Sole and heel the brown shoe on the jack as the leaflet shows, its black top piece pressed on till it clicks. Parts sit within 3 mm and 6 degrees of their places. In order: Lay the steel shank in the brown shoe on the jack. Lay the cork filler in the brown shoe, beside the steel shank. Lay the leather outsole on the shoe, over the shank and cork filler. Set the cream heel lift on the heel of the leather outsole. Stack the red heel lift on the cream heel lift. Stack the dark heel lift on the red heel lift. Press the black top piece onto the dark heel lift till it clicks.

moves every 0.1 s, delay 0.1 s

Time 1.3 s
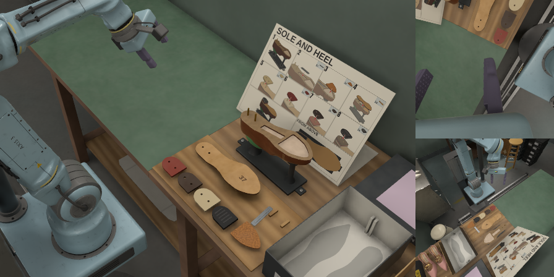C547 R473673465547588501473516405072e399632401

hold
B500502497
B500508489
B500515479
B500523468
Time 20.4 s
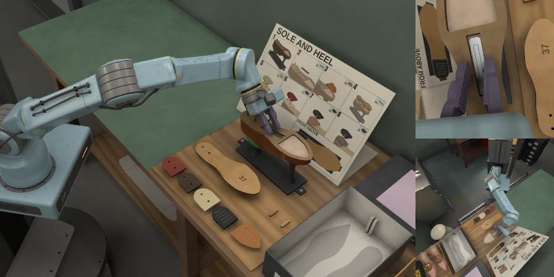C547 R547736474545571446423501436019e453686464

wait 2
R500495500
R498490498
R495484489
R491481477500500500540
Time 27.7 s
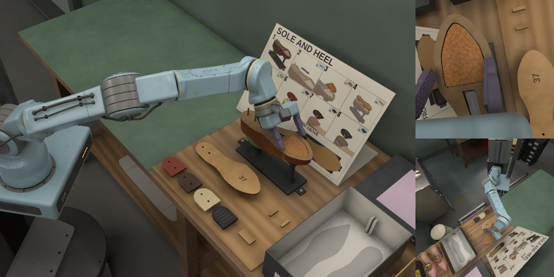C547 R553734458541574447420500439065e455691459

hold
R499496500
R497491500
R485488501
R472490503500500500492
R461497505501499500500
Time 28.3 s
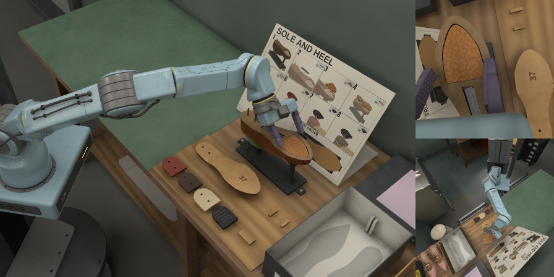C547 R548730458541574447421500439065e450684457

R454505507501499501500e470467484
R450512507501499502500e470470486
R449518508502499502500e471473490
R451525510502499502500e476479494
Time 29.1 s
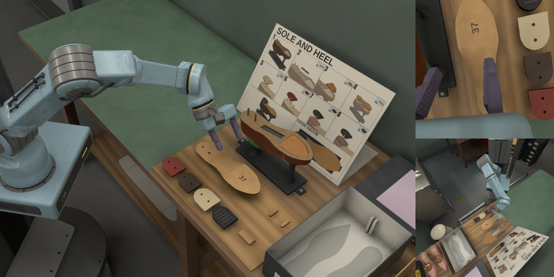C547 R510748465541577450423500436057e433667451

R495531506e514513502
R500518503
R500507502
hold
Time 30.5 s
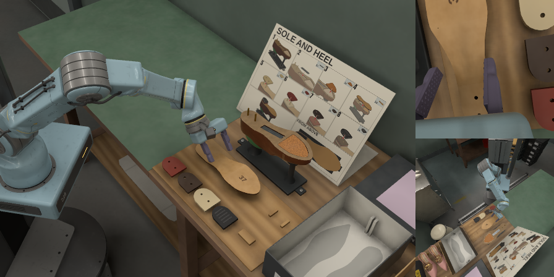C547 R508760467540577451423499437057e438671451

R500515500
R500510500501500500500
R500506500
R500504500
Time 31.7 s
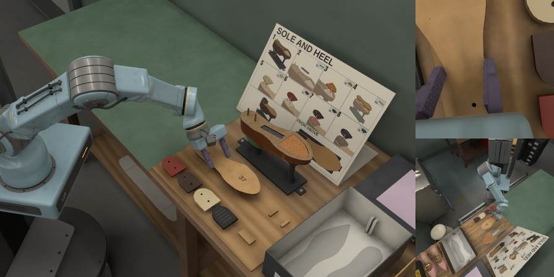C547 R508765467540578451423500437051e441674451

hold
hold
R499490499e495496497
R499479498e489489497
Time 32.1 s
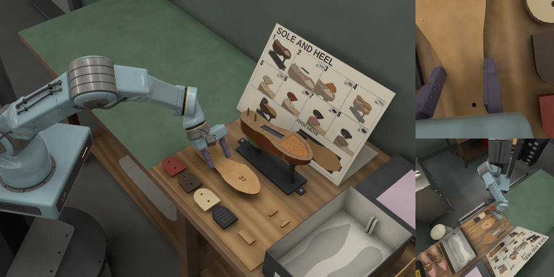C547 R508764467540578451423499437051e440673451

R500466498e483483500
R503458499e480480502
R509453500e483483504
R515454502e489488505
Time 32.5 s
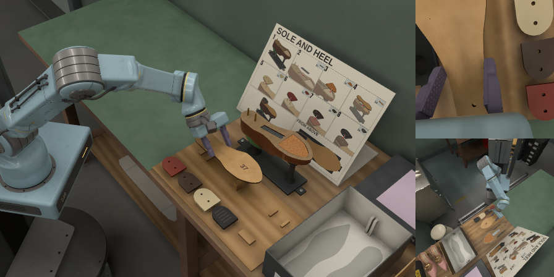C547 R509747466540578451423500437051e432666451

R523458504e497496507
R529462506e506503509
R536469509500500499500e516510511
R540476511500501499500e524517514
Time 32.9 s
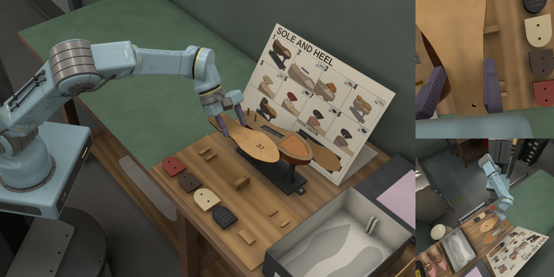C547 R521730469540578451422500437051e435666455

R542486512e529524516
R541495512e530527518
R532503509499500499500e524524515
R520509506
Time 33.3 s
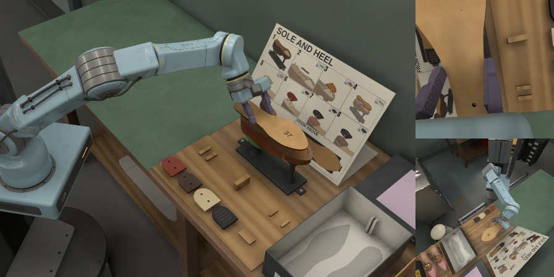C547 R538727474539578451422500438051e447677462

R509507502
R502503500
hold
hold
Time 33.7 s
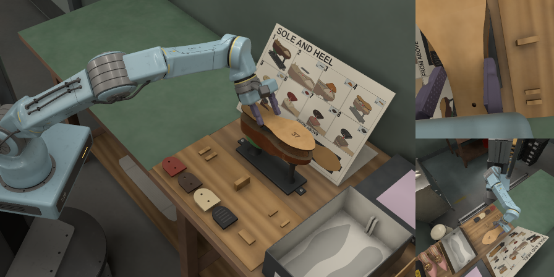C547 R540729474540577450422500438051e449679463

R500502500
R500504500
R500505500
R500506500
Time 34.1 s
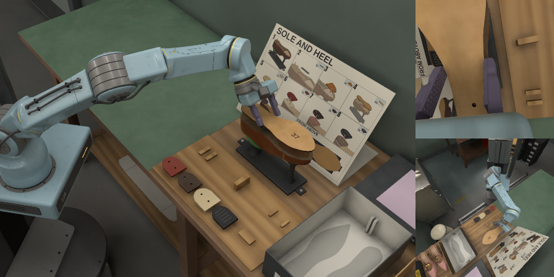C547 R540730475540577450422500438051e449680463

R500508500
R500511500
R500512500
R500512501
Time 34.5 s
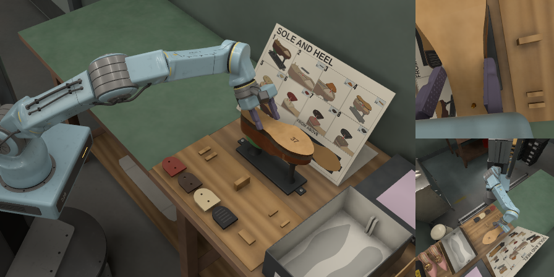C547 R540735474540577450422500438051e450681463

R500509501
R500505500
hold
hold
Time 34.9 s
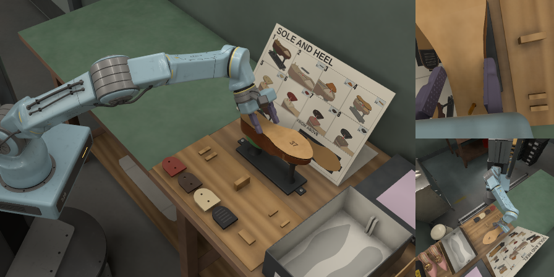C547 R540737475540577450422500437051e450682463

hold
R500500500500500500510
R500500500500500500507
hold
hold
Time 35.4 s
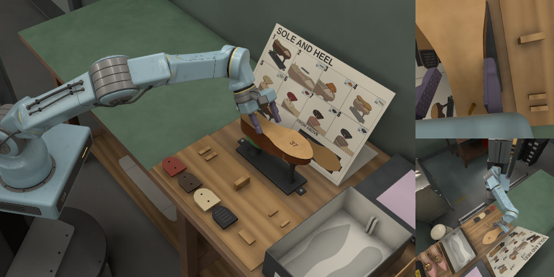C547 R540737475540577450422500438058e450682462

R500498500
R499494500
R495487496
R490480490e488487490
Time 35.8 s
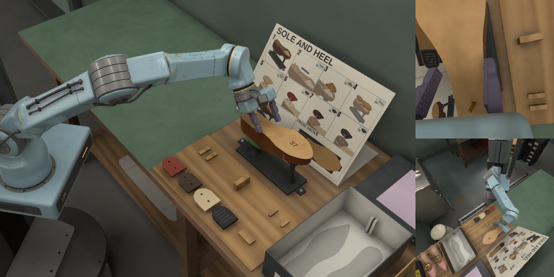C547 R540735474540577450422500437058e449680462

R481484481500500500503e481481482
R470497472e474477475
R464509467e470478472
R464516466e471481473
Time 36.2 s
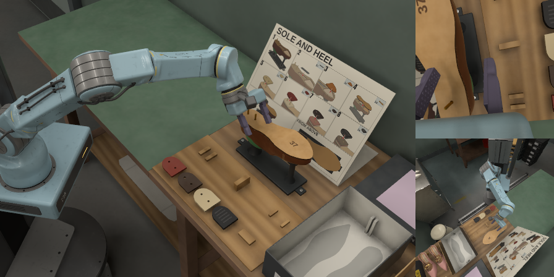C547 R528732463540577450422500437061e438671452

R465521467500500500500e474485476
R465524468e476488478
R467526468499500500500e479492480
R468527469e482495481
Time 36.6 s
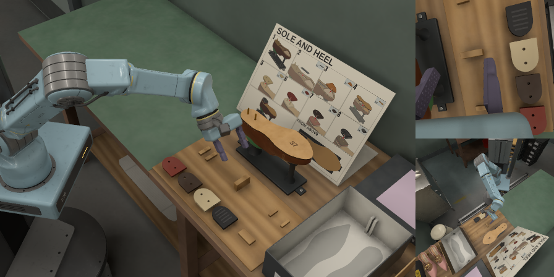C547 R512743449540577450422500437061e428666443

R469529470e485498481
R470531472500500500500e488501481
R476530478e493504483
R483525485e498506487
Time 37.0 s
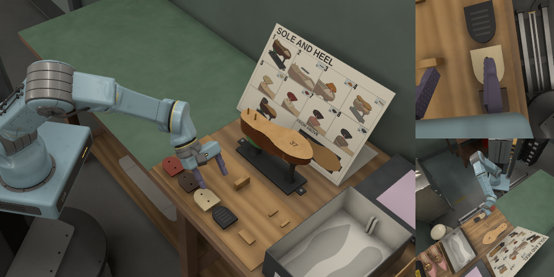C547 R500756437540576450422500437061e423666434

R491516492
R497507496
hold
hold
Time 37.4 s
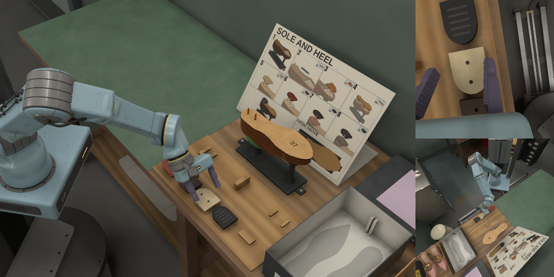C547 R497760435540577450422500437061e423667432

R500507500
R500515500
R500515500
R500510500
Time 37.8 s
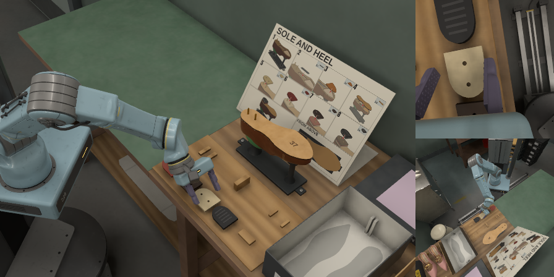C547 R497765435540577450422500437061e426670432

R500507500
R500504500
R500501500
hold
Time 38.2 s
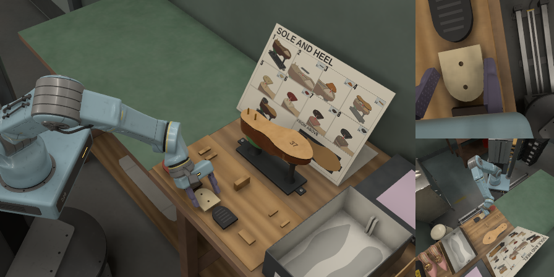C547 R497767434540577450422499437061e427671431

R500501500500499500490
hold
R500500500
hold
hold
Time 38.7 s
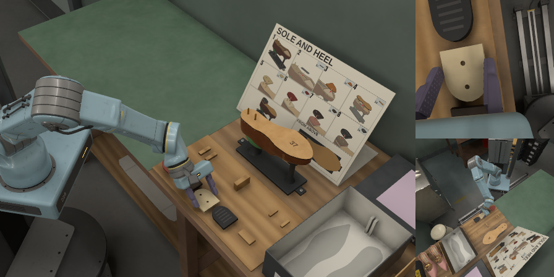C547 R497767434541577450423499436054e427671431

R500500500500501500496
hold
hold
R502490503e497496501
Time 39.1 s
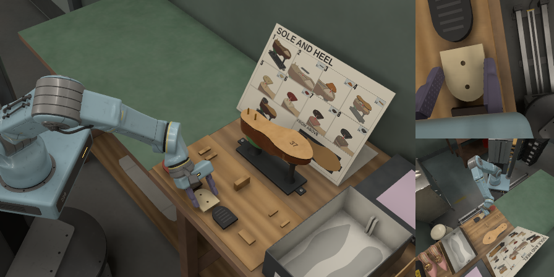C547 R497767435540577450422499437053e427671431

R505480508e494491506
R511472516e496488514
R516469525e499488520
R519467530e503490523
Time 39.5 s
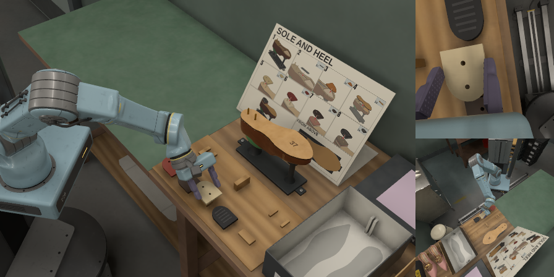C547 R501758440540577450422500437053e425667437

R521468533e506493522
R523469534499499500500e509496522
R523471535e511499522
R524473536e514502523
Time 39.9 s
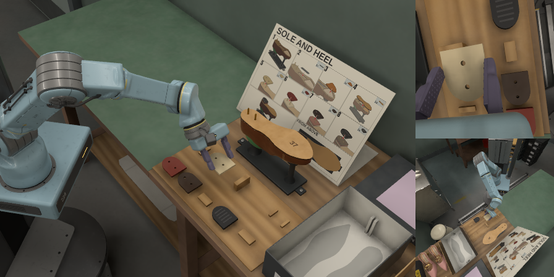C547 R510744454541576449423499436053e429665447

R524475537e516504523
R525477538e517506525
R525478538e519509526
R525482538e521512527
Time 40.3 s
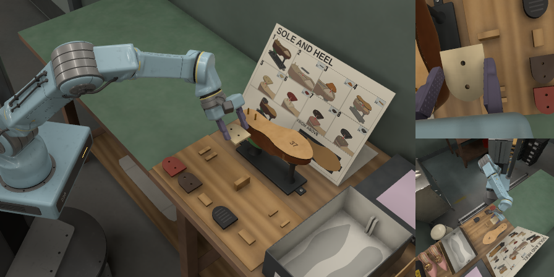C547 R521733470541576449423499436053e436667457

R524488537e521515527
R519499528
R512506517
R505506507
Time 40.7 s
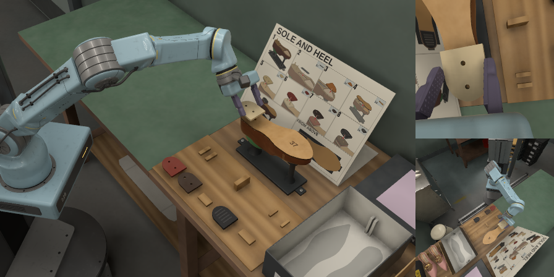C547 R530729484541576449423499437053e444673467

hold
R500500500
hold
hold
R500502500
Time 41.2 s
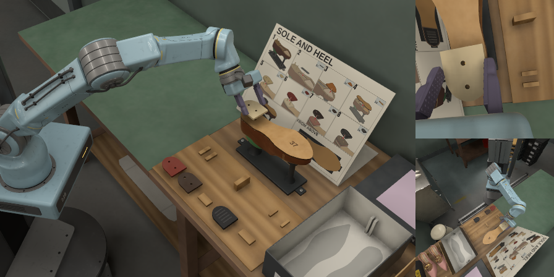C547 R531730485541576449423499436053e445674467

R500504500
R500505500
R500506500
R500508500
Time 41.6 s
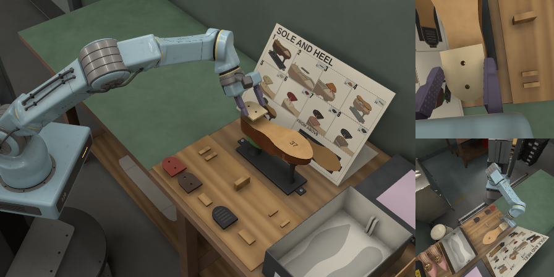C547 R531732485541576449423499436053e445674467

R500509500
R500510500
R500509500
R500506500
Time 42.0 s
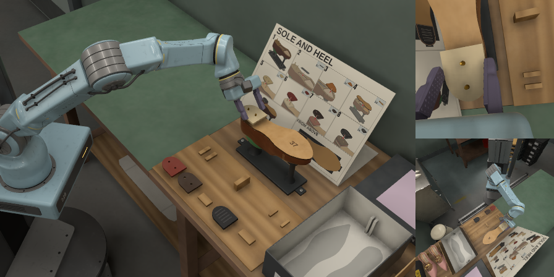C547 R531736485541576449423499436053e446676467

R500504500
hold
hold
hold
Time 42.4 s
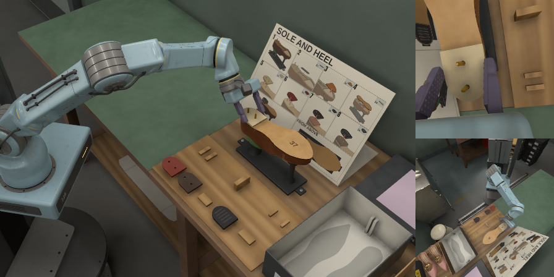C547 R531738485541576449423499436053e446676467

R500500500500500500510
R500500500500500500508
hold
hold
